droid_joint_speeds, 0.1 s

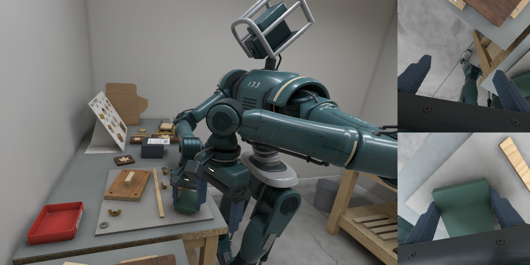R joints 58 -10 -83 77 -123 94 23, 355 144 36, 0 1 -100, 88 -48 0, 71. L joints 66 84 -61 119 -89 97 56, 354 385 197, -2 0 -100, 36 -93 -1, 92. Torso joints 471. Base. Camera 515 732 498, -28 -91 -32, -96 27 7

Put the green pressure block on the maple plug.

[0.06, 0.00, 0.05, 0.08, 0.06, 0.09, 0.04, 0.44, 0.00, 0.00, 0.00, 0.00, 0.00, 0.00, 0.00, 0.16, 0.000, 0.000, 0.000, 0.00]
